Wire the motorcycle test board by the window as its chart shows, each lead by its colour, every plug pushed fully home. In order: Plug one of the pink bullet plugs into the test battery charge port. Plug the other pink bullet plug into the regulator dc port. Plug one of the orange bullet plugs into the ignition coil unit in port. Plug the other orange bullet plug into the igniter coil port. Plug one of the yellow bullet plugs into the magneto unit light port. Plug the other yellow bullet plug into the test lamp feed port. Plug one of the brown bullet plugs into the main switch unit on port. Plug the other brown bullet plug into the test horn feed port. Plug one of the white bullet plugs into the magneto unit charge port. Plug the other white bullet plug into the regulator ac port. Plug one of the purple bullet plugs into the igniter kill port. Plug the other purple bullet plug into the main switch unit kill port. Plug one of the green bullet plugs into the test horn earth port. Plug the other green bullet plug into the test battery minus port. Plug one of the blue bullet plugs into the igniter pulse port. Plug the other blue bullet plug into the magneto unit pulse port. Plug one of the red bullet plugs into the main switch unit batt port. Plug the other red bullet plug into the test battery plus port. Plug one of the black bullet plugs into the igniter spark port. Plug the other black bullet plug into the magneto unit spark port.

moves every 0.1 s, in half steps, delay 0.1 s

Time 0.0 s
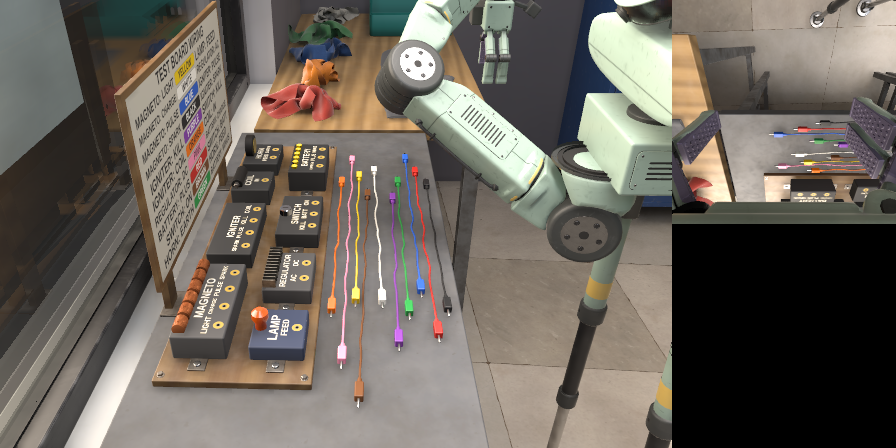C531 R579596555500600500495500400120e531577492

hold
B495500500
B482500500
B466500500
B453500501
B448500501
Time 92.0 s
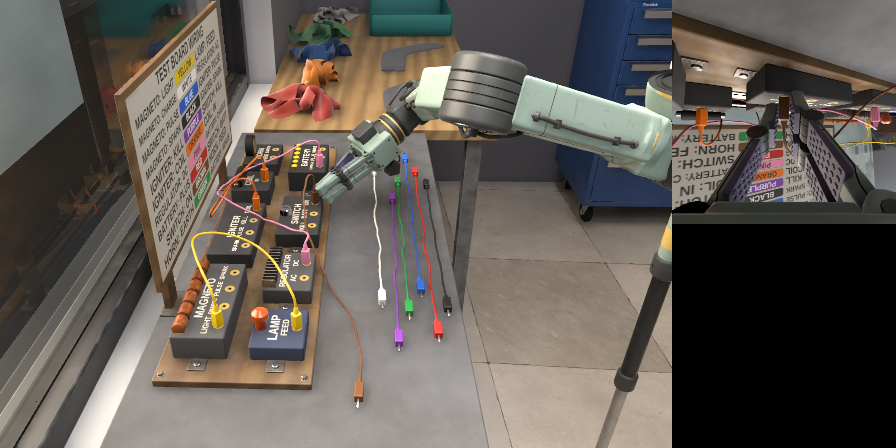C531 R495630498425553461545499411011e547565438

R500504500499500498507
R500502500
hold
hold
hold
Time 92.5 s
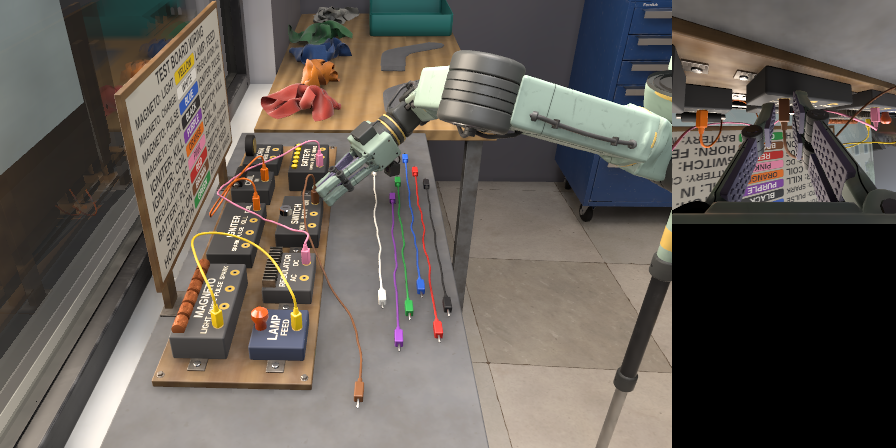C531 R496631498425553461545499411018e548565438

hold
hold
R513486505
R527472506
R535464476502494499500
R536470438505486496500e524482446
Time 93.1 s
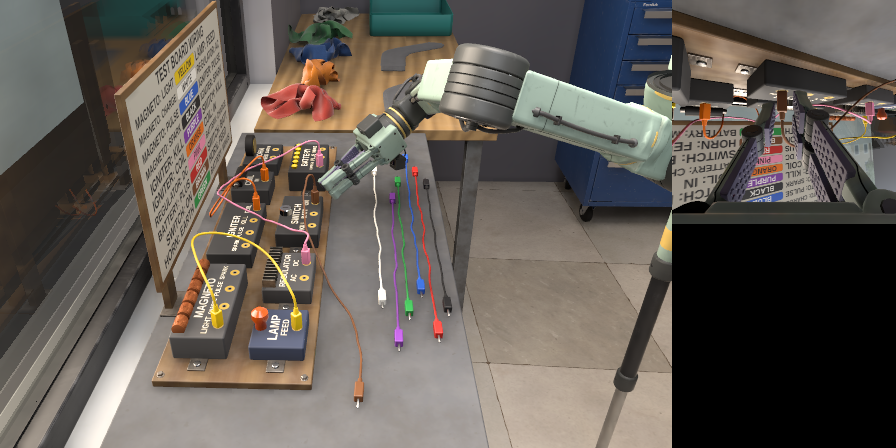C531 R500626497426554460547499412018e549562437

R525480410508478494500e529490428
R518490398510472493500e532496424
R510496395510468493500
R507500394510468493500
R506500396510468493500
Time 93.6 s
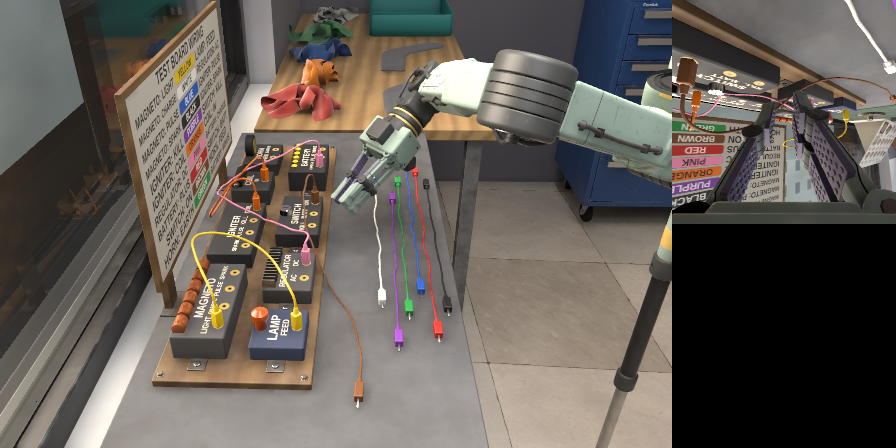C531 R505623474438561450565503424018e556560421

R507500394510468493500
R505502395510470493500e545510434
R502504396510470493500e545514438
R501506394510470493500e545512445
R503506398510470493500e546510451
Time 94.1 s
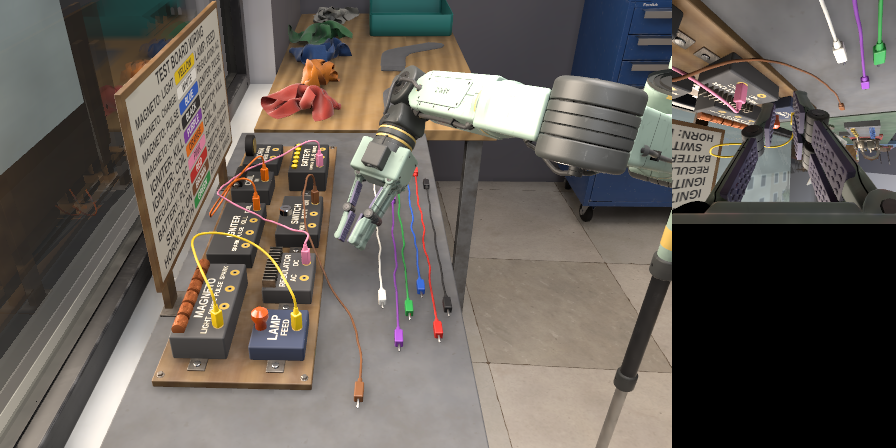C531 R506624442460571442585505448018e571562399

R504506397510470493500e547510453
R503506394510470493500e545512458
R502508396508472494500e539512465
R500512397508472494500e534516469
R500514397510470493500e530516474
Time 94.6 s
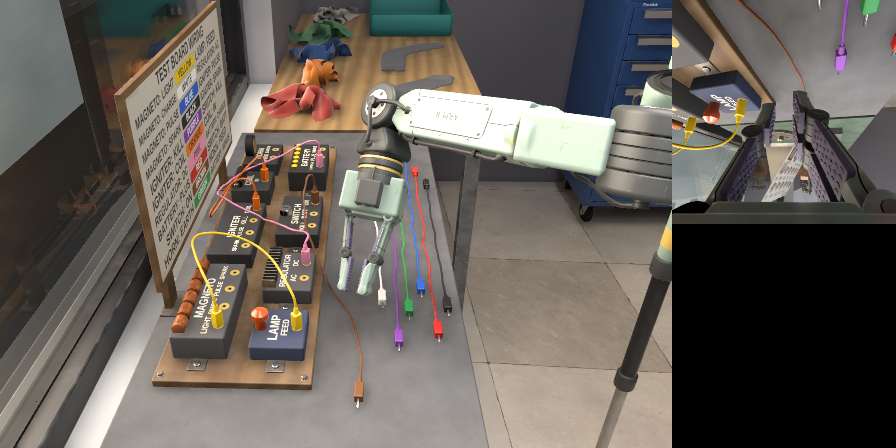C531 R507625417479577440595503470018e581565390

R503516398510472493500e528520474
R503520409506478495500
R503526424503486497500
R501526453502494499500
R499524478
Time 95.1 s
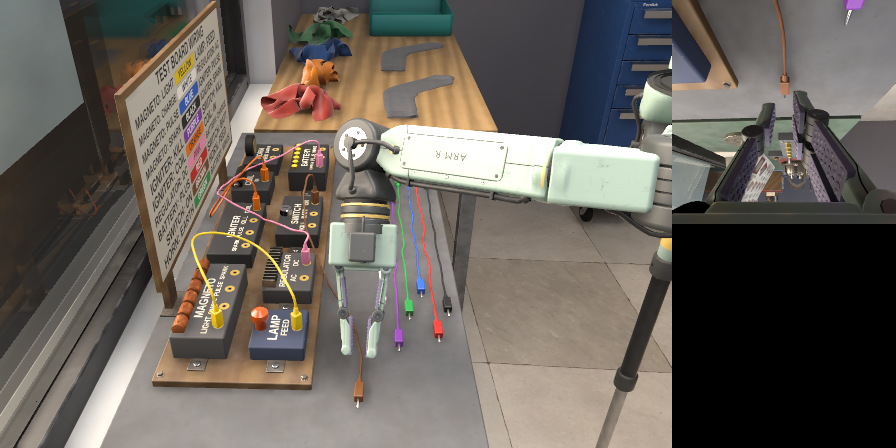C531 R508631394495582443599500490018e588569384

R500514496
R500504500
hold
hold
R500512500
R498526501500498500500
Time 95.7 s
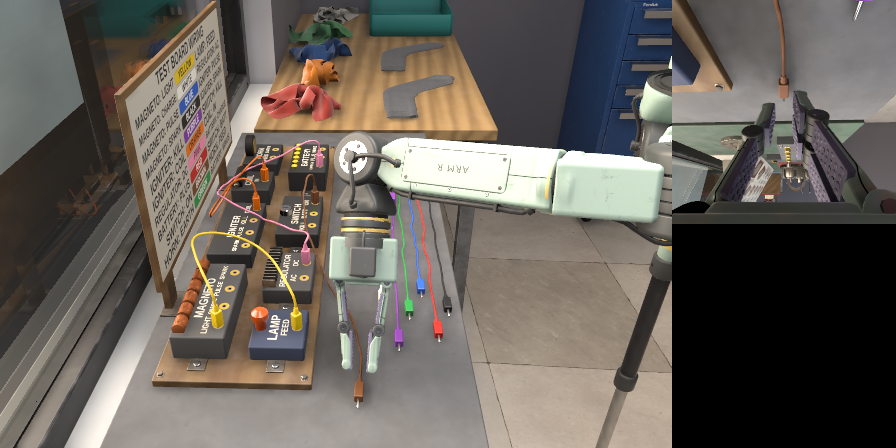C531 R508634392494582443599500490018e589571383

R498530501
R500524500
R500518500
R500514500
hold
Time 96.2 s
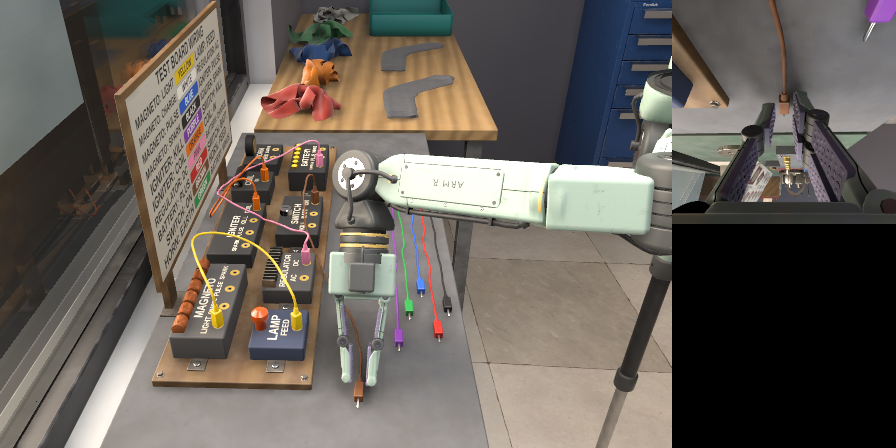C531 R507640392495582443600500491018e588574382

hold
R502502499500500500482
hold
hold
R500502500
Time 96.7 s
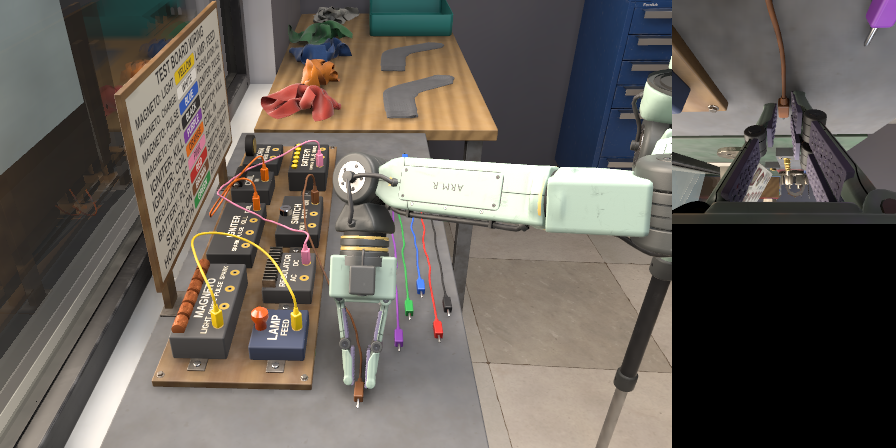C531 R508640392495582443600500491012e588574382

hold
hold
hold
hold
hold
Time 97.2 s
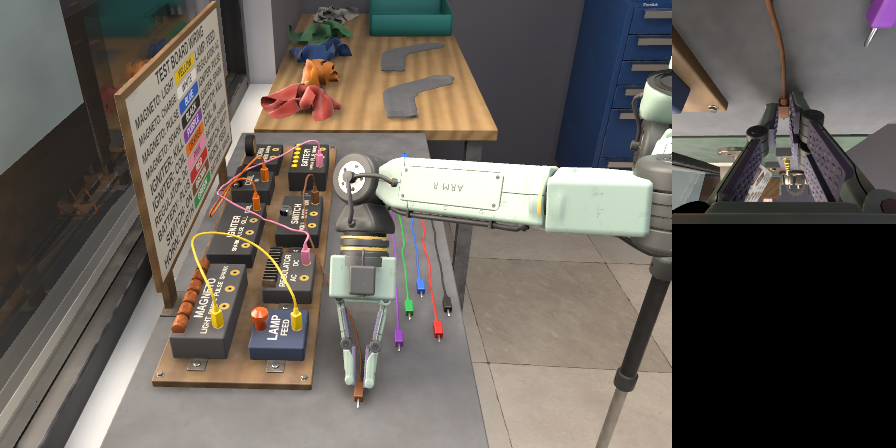C531 R508641392495582443600500491011e588574382

hold
R499480503
R498456505503498501500
R495428518505494506500
R491414535511488510500
R486412552516482517500e494478511
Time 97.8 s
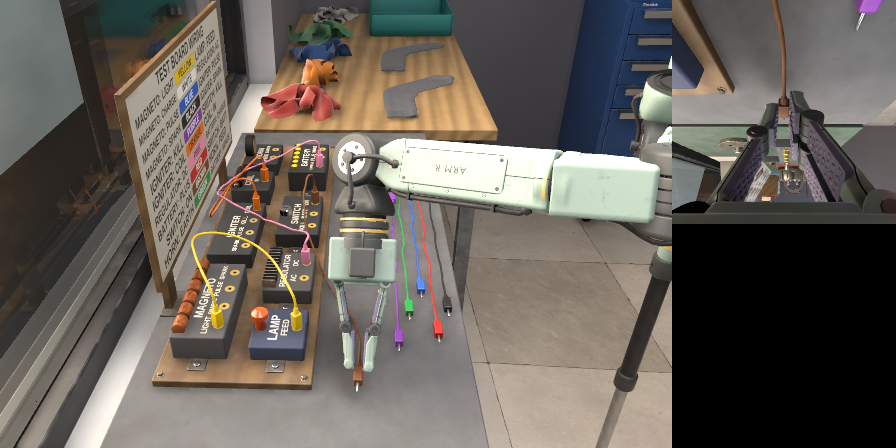C531 R507632394494583445600502493011e589570383

R484424562520478520500
R481434570520476520500
R480440577520476520500
R480446581521476521500
R479452586521476521500
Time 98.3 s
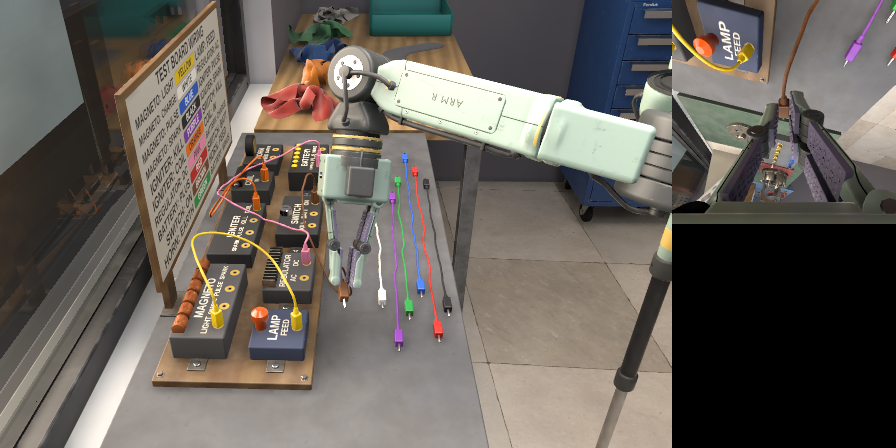C531 R503612411489590458597519514011e585565388

R478458589521476521500
R478464589521478521500
R479468590522478521500
R479472590522478521500
R478476593521476521500
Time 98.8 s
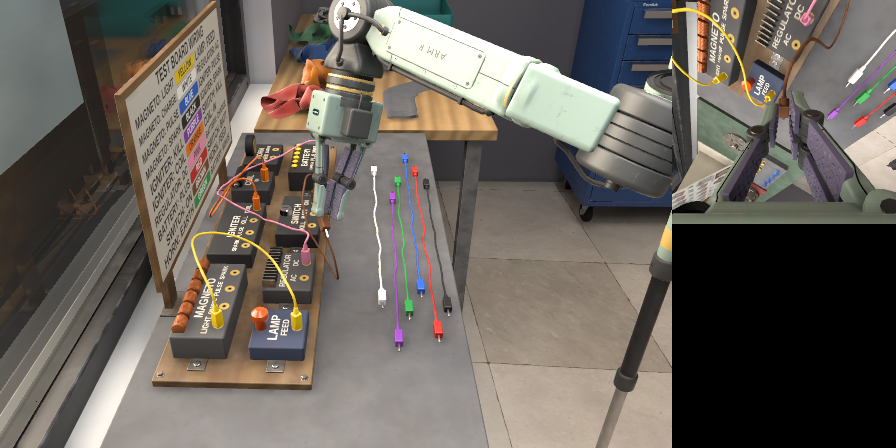C531 R497601435478593472586532540011e577562394

R478478593521476521500
R478482593521478521500e469502529
R478486593521478521500e467504530
R478488598523476522500
R479490595521476523500
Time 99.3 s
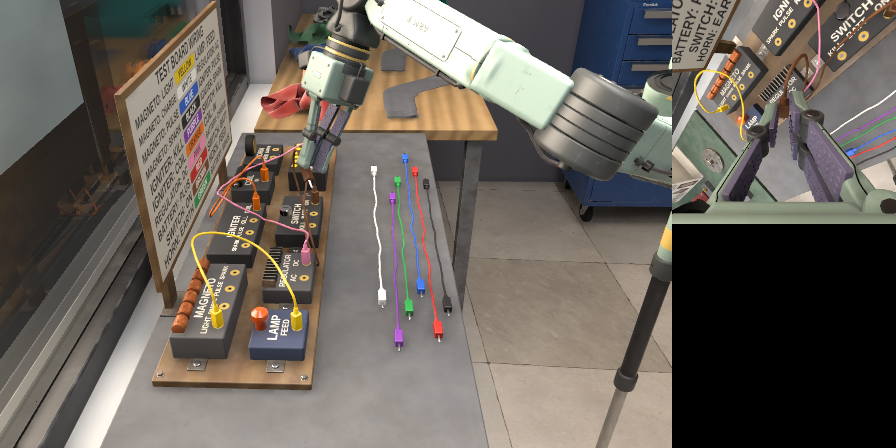C531 R491595460464592483567538563011e568561403

R481494594521478521500
R480498597521478521500
R478502598521478521500e458520547
R478504598521478523500e451536553
R478508598523476522500e457528556
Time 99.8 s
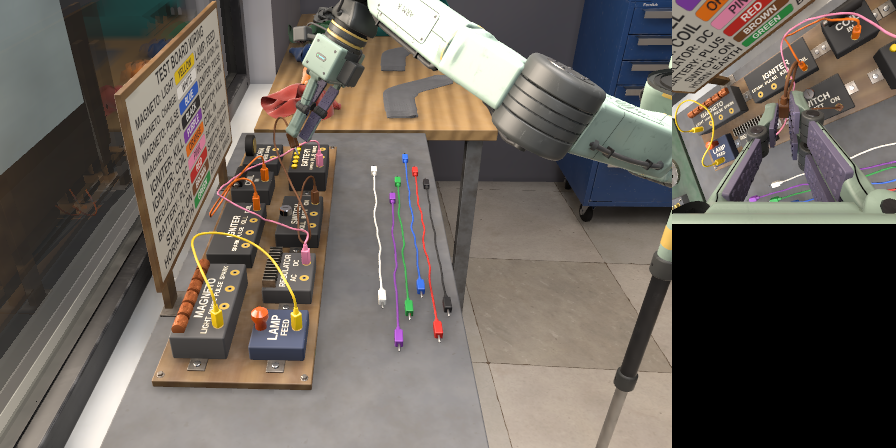C531 R485594489448585492542534584011e556564418

R480510597521476521500e465512559
R480514597521478521500
R480518597521478523500
R480524597521476523500
R479528595521476521500
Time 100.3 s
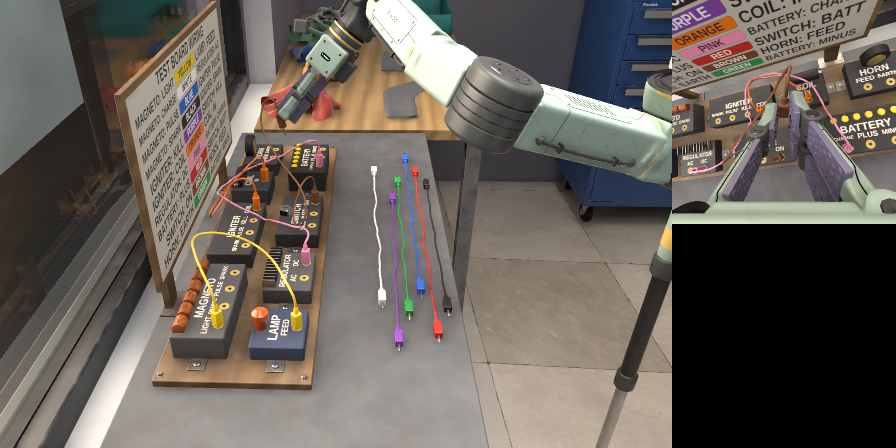C531 R479597512435576494518523596011e549566432

R480536592521478521500
R481544590521478521500
R481554585521478521500
R482566578518480520500
R488574556514486516500e490538561
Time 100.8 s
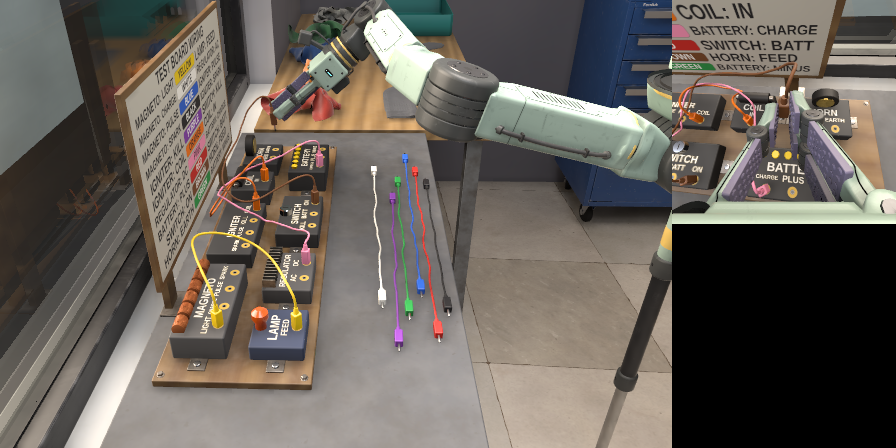C531 R474607537423563492494506600011e542573454

R491576535509492509500e494534540
R495558513
R499538503
R502520499500500500500
hold
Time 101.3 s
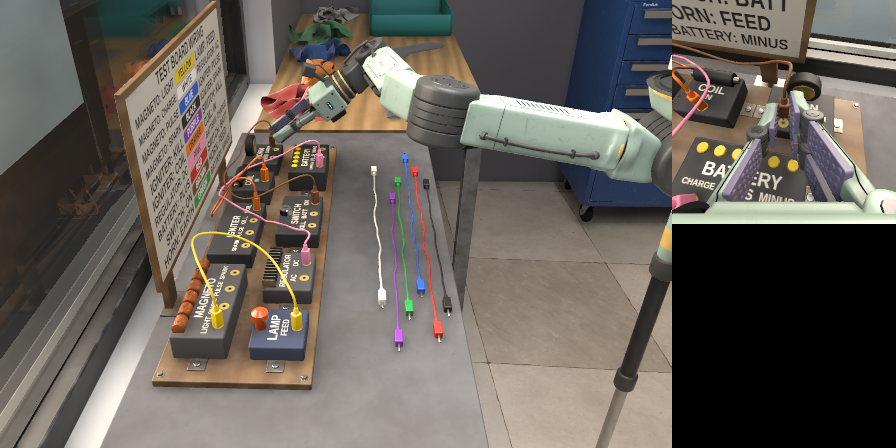C531 R472624546419557490487498599011e540582464

hold
hold
R497502499
R498508501499500503500
R500514500
R500516500
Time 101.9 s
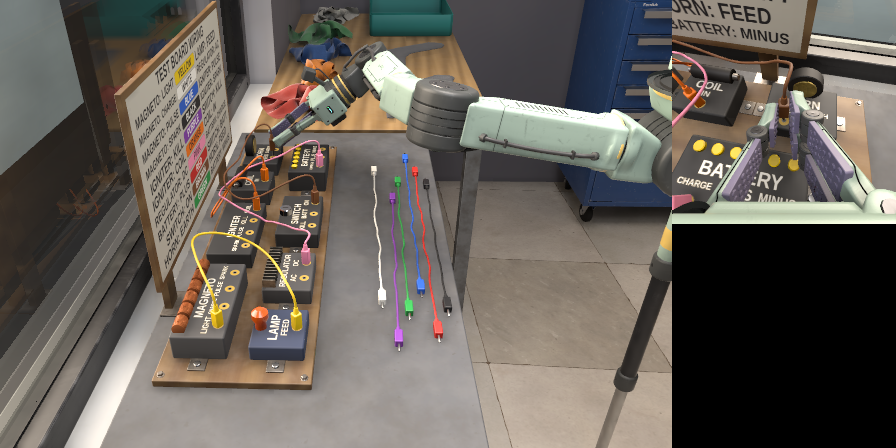C531 R472626546418556490486498599011e540583464

R499518498499500498500
R497524499500500496500
R497532499
R497532499500500496500
R497532499499500494500
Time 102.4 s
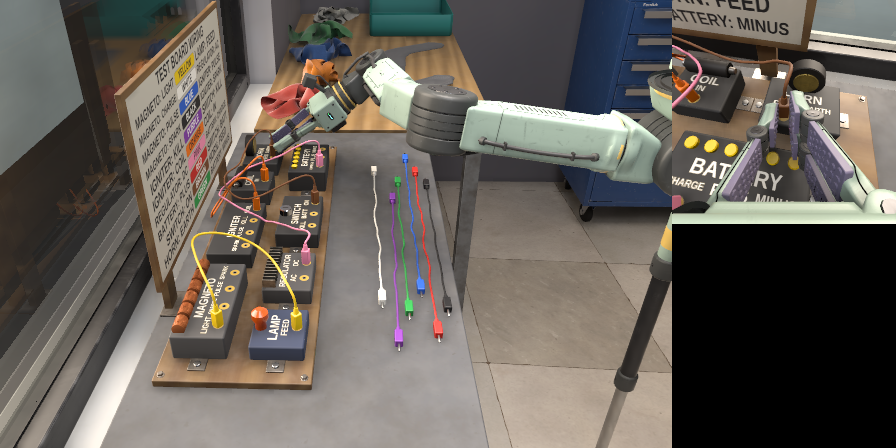C531 R472628546418556490486498599011e540584464

hold
hold
R499514498498500496500
R500508500497500499510
R500504500499500498507
R499498498
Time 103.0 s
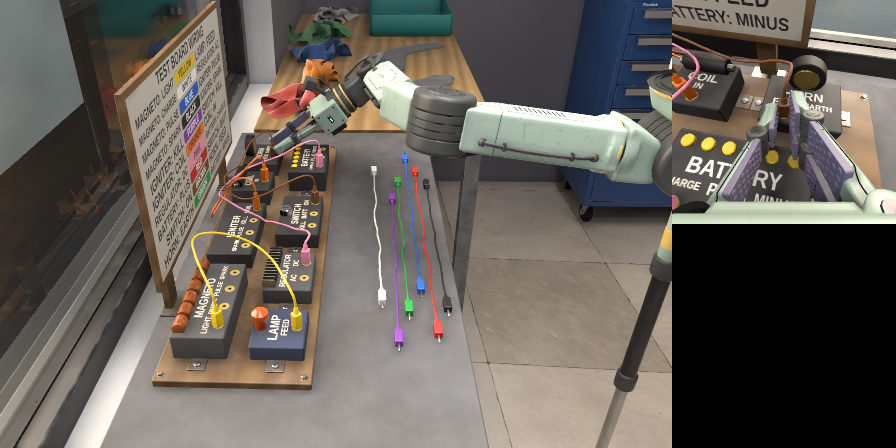C531 R472630546418556489486499599015e540585464

R500498500500500500500
hold
hold
hold
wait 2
R513484501
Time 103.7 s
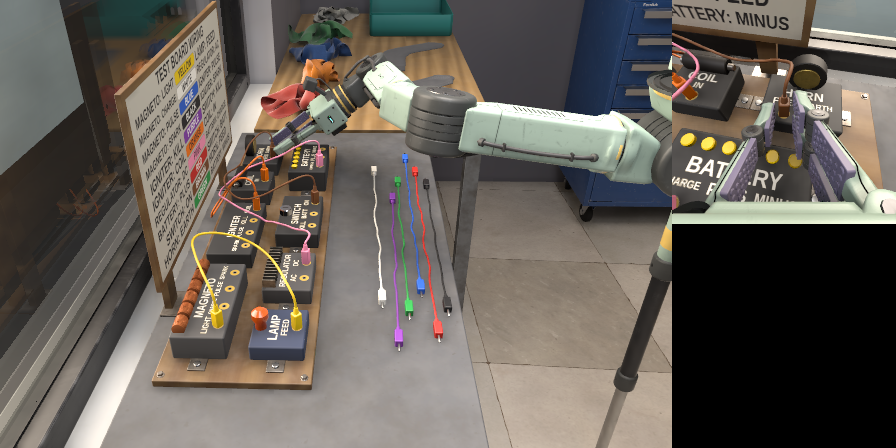C531 R472630546418556490486499599018e540585464

R530464500499500498500
R539438485495506494500
R539426465488512488500
R535430451484518483500
R532442444481522478500
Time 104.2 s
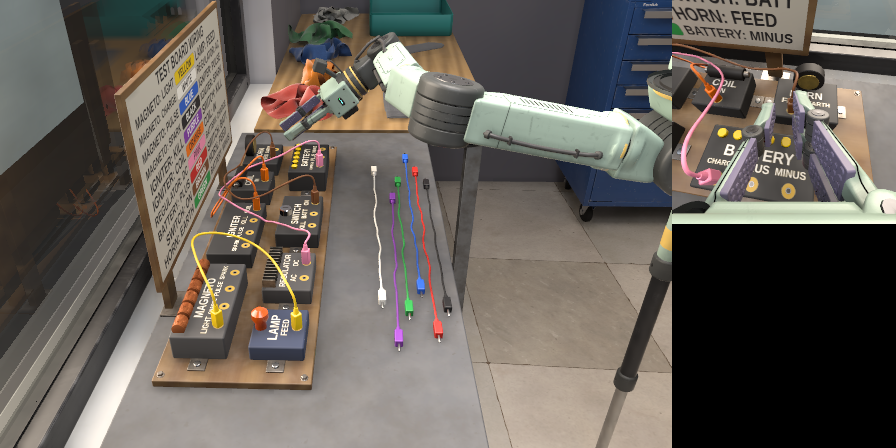C531 R479618543420559491491503600018e541577459

R529456439479524477500
R528462435479524477500
R528466430478524475500
R527468429478524475500
R527474429479524477500
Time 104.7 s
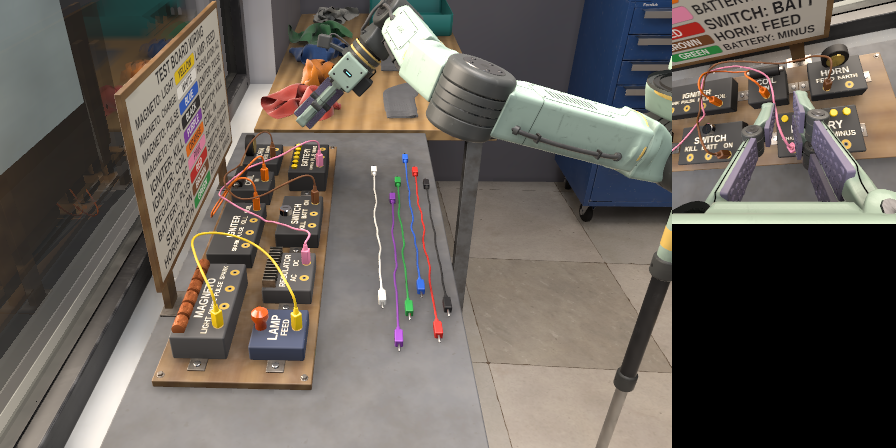C531 R487606526432573495515521597018e546567441

R525478429479524477500
R526480427478524475500
R525484428480522476500
R525488428479522477500
R525490428479524477500
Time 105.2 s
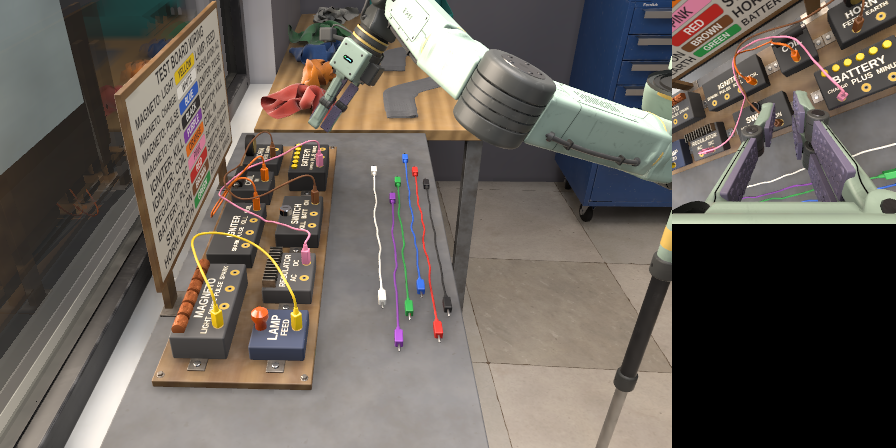C531 R495600507447585493541532585018e553563426

R526492427479524477500
R526494425478524475500
R526498425478524475500
R524502426479524477500
R524506426479524477500
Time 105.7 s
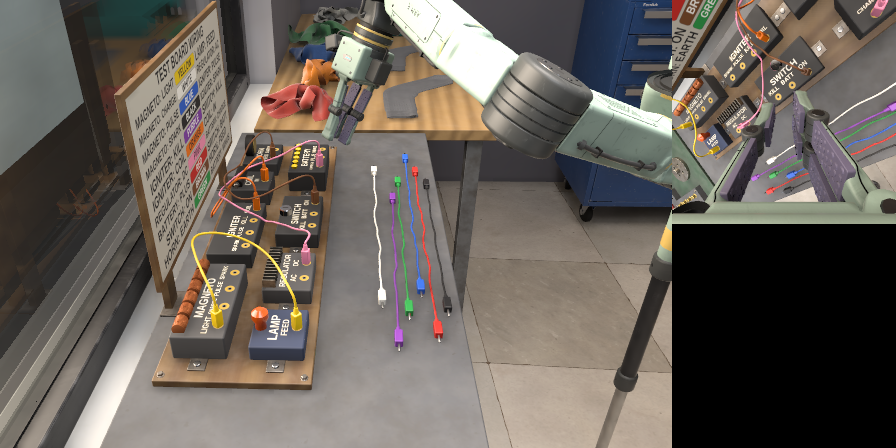C531 R502598488464592486565536566018e559561415

R524510426479524477500
R524514426479524477500
R525516428479522477500
R524520430478522475500
R522526431479524477500e526484480
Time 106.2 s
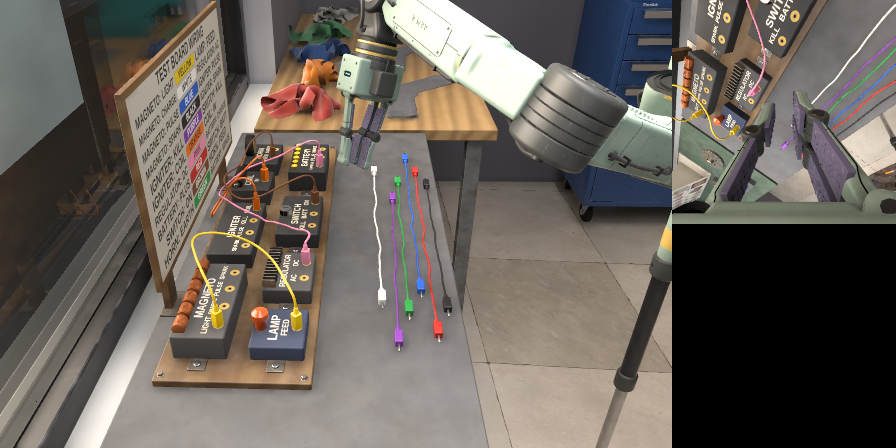C531 R508601468479594474585531543018e565562407

R523532433479524477500e528482479
R523536435479524477500
R521542440479524477500
R519550443479522477500
R516556451479522479500
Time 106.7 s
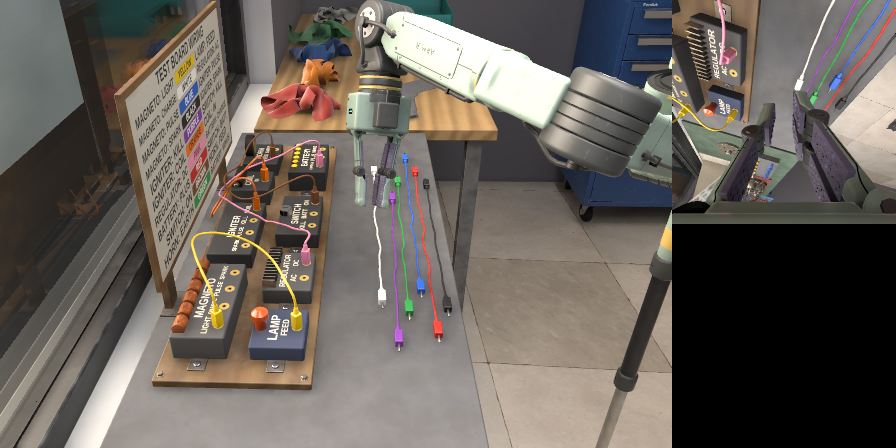C531 R514610450492591459597517517018e570561401

R513566457479524479500
R511576466484520483500e499498503
R508578479488512488500e496496506
R506562489495506494500
R503540497
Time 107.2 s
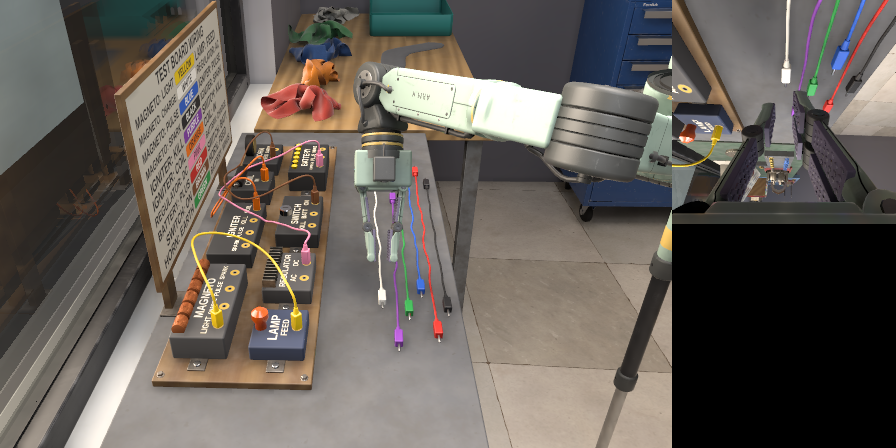C531 R518628440498584446600501498018e570563400

R499518498
R500504500
hold
hold
R500512500
R500526500
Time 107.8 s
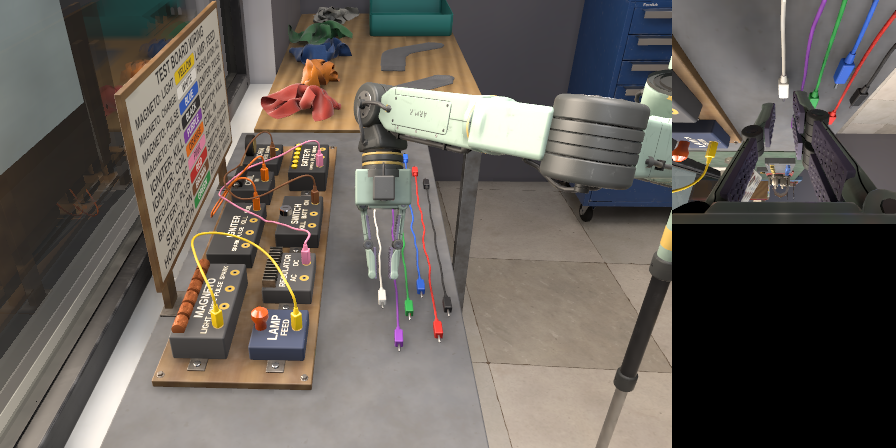C531 R518634440498584446600500497018e569565400

R498528501
R499524503
R501520502
R500514500
R500508500
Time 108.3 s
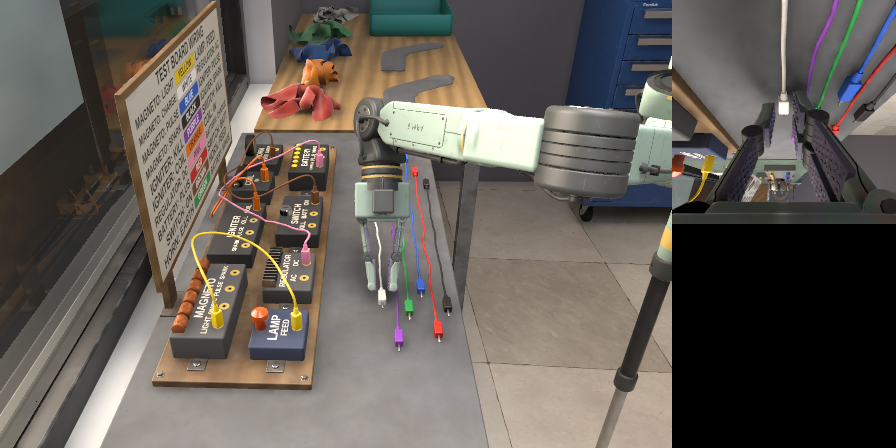C531 R518640440499584446600500497018e568568400

hold
R500502500500500500482
hold
hold
hold
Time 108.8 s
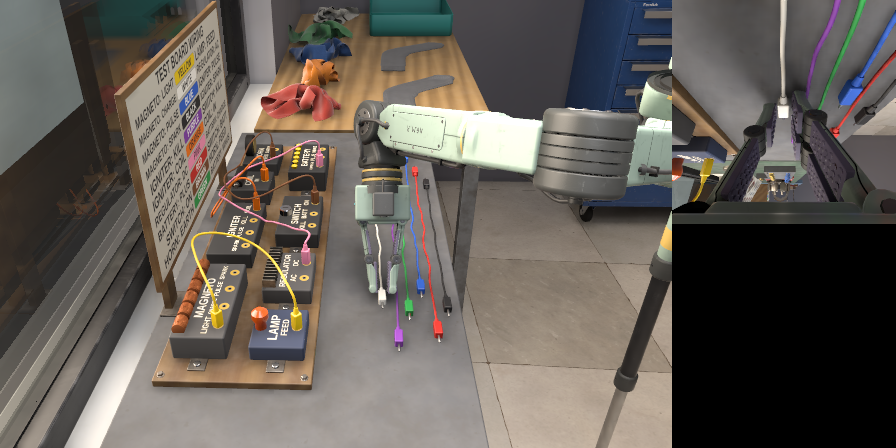C531 R518641440499584446600500497012e568568400

hold
hold
hold
hold
R499480498501500502500
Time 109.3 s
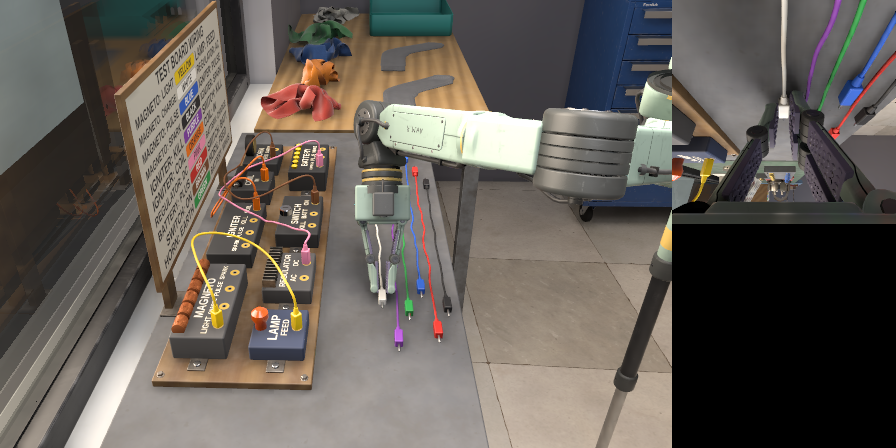C531 R518641440499584446600500497011e568568400

R501454497503498503500
R506430493513490510500
R508422488520482515500
R509422485523480518500
R510426483526478519500
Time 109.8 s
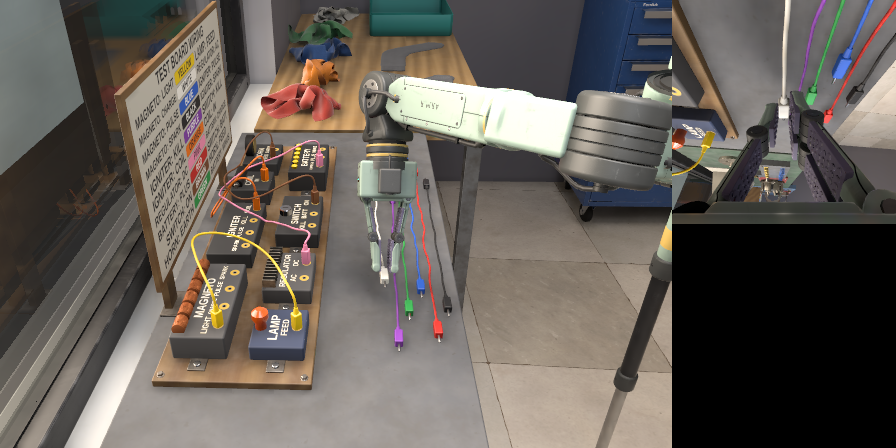C531 R519628438496588453600507504011e575563396

R510430478526478519500
R509432476526478519500
R506432473526480519500
R500434471526480519500e555512467
R492438468526480519500
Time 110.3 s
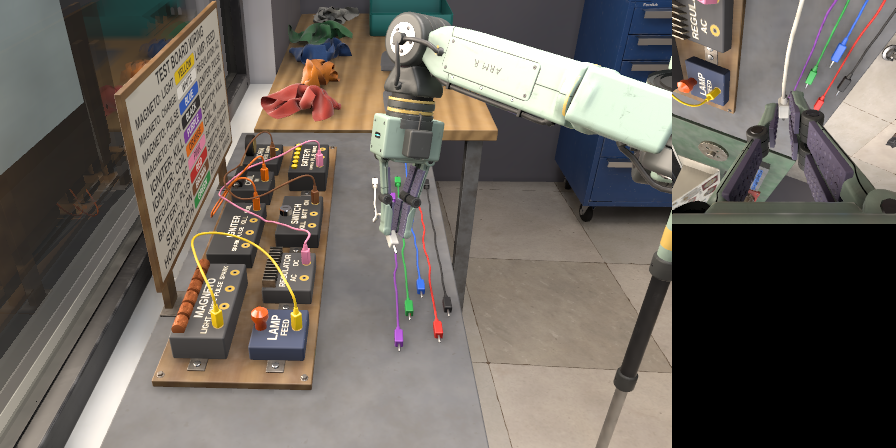C531 R521608433486596474594521527011e593560385

R483442466526478519500
R469450466524478520500
R457460467524478520500
R445474470525480522500
R440484474525480522500
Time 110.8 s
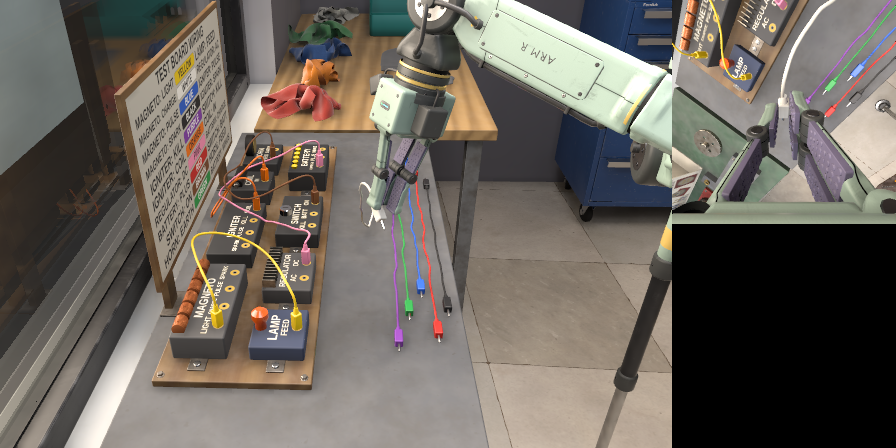C531 R515594424472596493582528551011e602564379

R436494478527478521500
R436504485527478521500
R434512486525478522500
R435518487525480522500
R437522491525480522500
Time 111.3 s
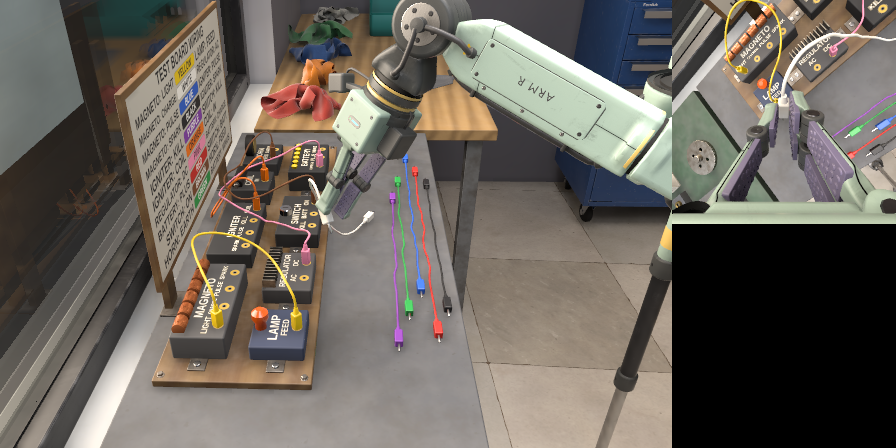C531 R498592418454589508564527572011e601574377

R436526494527478521500
R439530497527478521500
R440534498525478522500
R443540499525480522500
R445544500525480522500
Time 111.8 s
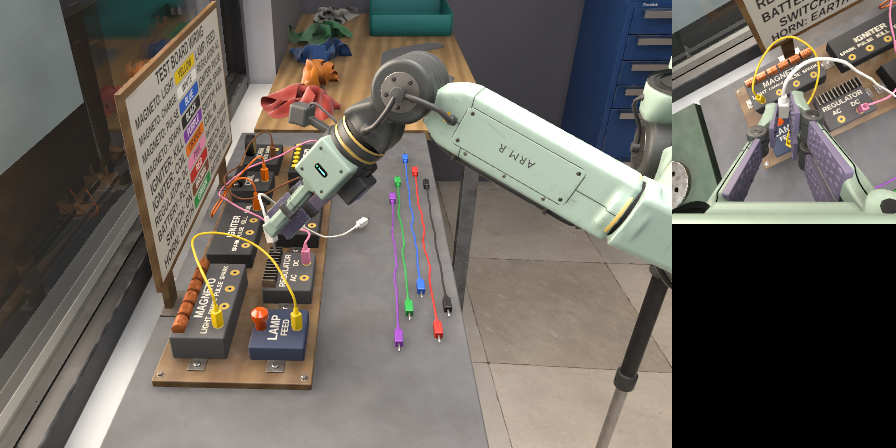C531 R481599416436575517544517588011e599587375

R448550501525478522500
R454554505525480522500
R461564506523482518500
R467570504517486514500
R480560505
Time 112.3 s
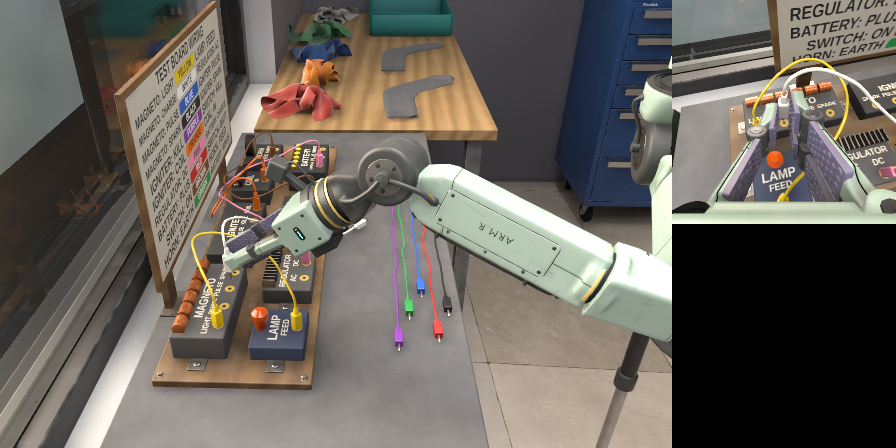C531 R468613416421558519525502597011e598605375

R493540503
R501518502
R502506499500500500500
R500502500
hold
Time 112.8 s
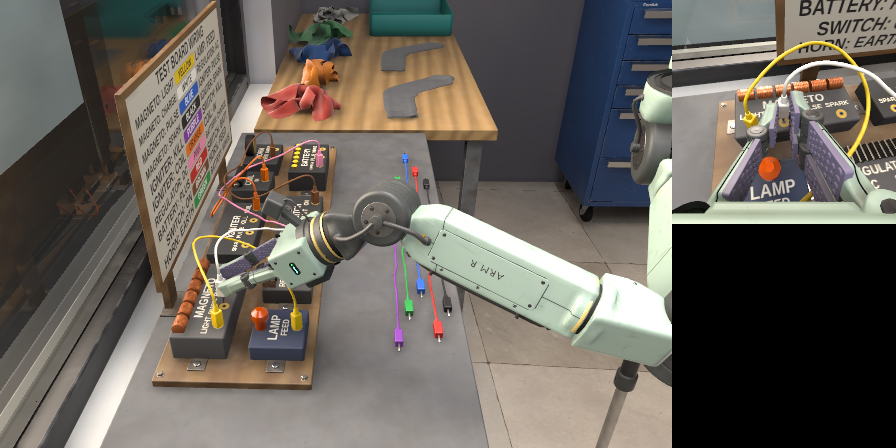C531 R466622417418554519522499598011e598613376

hold
hold
hold
R501504502501500502500
R501510502
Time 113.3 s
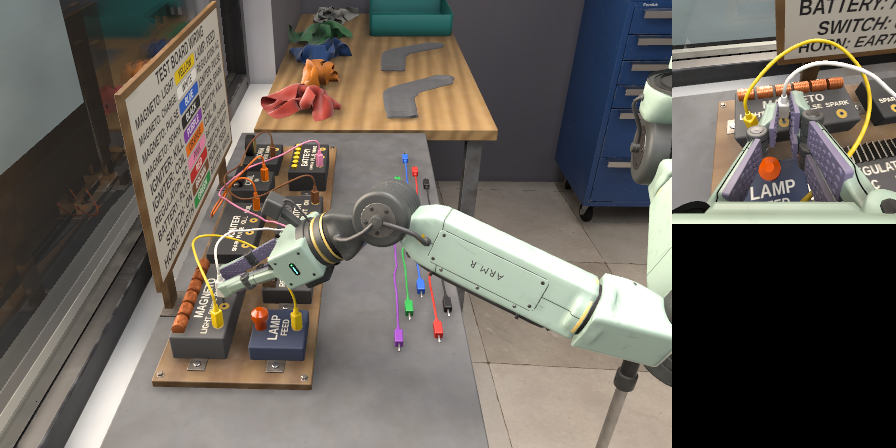C531 R466622417418554519522499598011e598613376

R501514502501500502500
R500516500
R498518501499500498500
R498522501
R498530501498500496500
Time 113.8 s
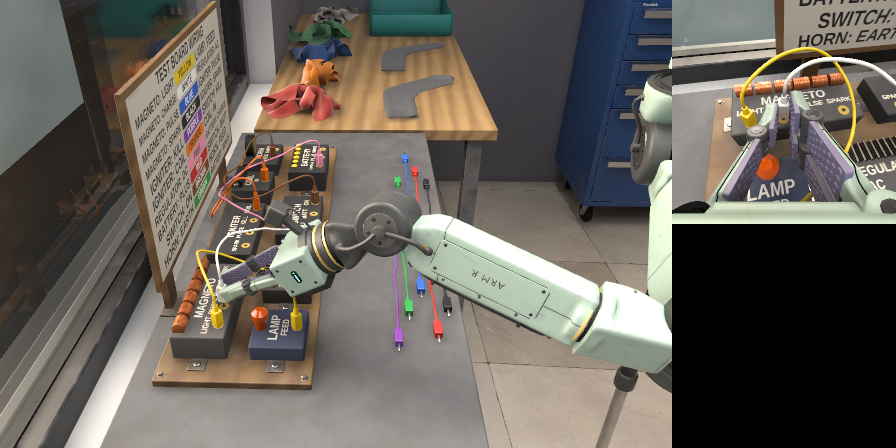C531 R466625417417553519522499598011e599615377

R498532501
R498532501499500494500
R496524500
hold
hold
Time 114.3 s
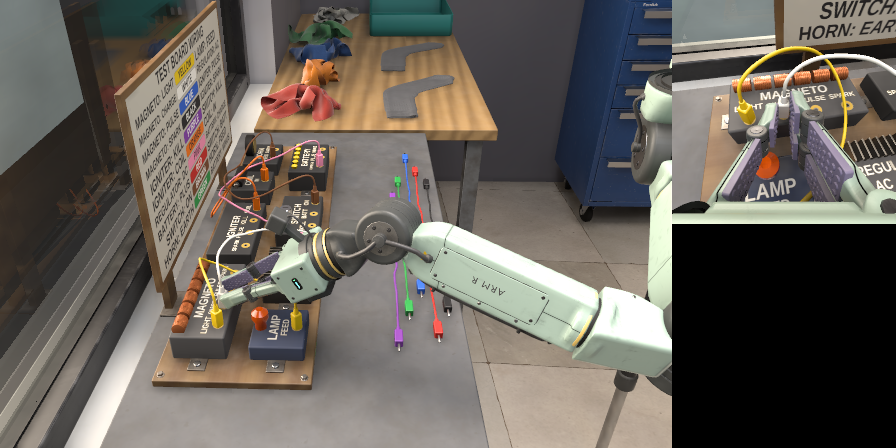C531 R466628417417553519522500598011e599617377

hold
R498514501498498496500
R500508500499498498510
R500504500501500497507
hold
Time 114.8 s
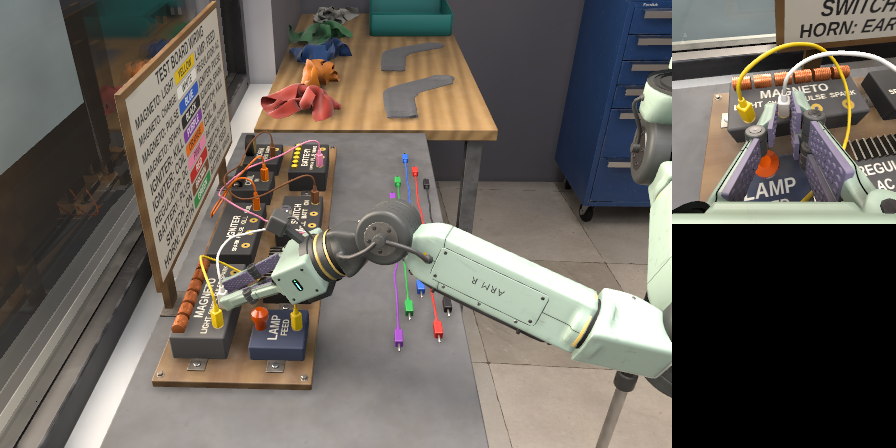C531 R466629417417553518521500598016e600618377

R500496500500500500500
hold
R500500500
hold
hold
hold
